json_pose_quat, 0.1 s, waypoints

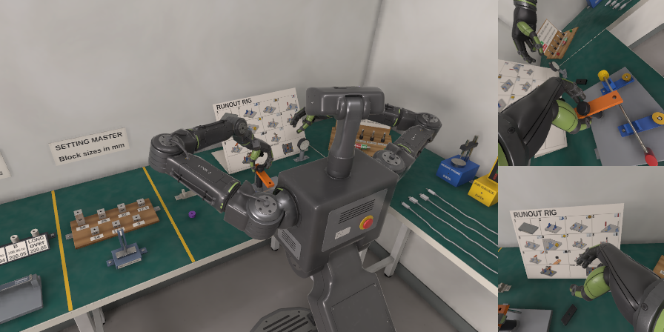R 500 -231 202, 17 62 -76, 96 -27 0, 45, tips 15 17 124, 24 76 126, 6 76 126, -10 40 66, -21 39 60. L 410 -6 129, 0 1 -100, -7 100 1, 39, tips 15 -20 124, 24 -73 125, 6 -73 125, -10 -39 64, -22 -39 58. Base. Camera -507 581 882, 71 -42 -57, -49 -87 2
{"right": {"position": [0.500, -0.231, 0.202], "rotation": [0.208, -0.747, -0.569, -0.274], "gripper": 0.045, "thumb": [0.015, 0.017, 0.124], "index": [0.024, 0.076, 0.126], "middle": [0.006, 0.076, 0.126], "ring": [-0.010, 0.040, 0.066], "little": [-0.021, 0.039, 0.060]}, "left": {"position": [0.410, -0.006, 0.129], "rotation": [0.000, -0.037, 0.999, 0.003], "gripper": 0.039, "thumb": [0.015, -0.020, 0.124], "index": [0.024, -0.073, 0.125], "middle": [0.006, -0.073, 0.125], "ring": [-0.010, -0.039, 0.064], "little": [-0.022, -0.039, 0.058]}, "base": [0.000, 0.000, 0.000]}

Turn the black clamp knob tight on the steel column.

{"right": {"position": [0.501, -0.232, 0.203], "rotation": [0.207, -0.743, -0.575, -0.271], "middle": [0.006, 0.077, 0.125]}, "left": {"position": [0.410, -0.006, 0.130], "rotation": [-0.001, -0.195, 0.981, 0.003], "gripper": 0.040, "thumb": [0.016, -0.020, 0.124], "middle": [0.006, -0.074, 0.125], "ring": [-0.010, -0.039, 0.065], "little": [-0.021, -0.039, 0.058]}}
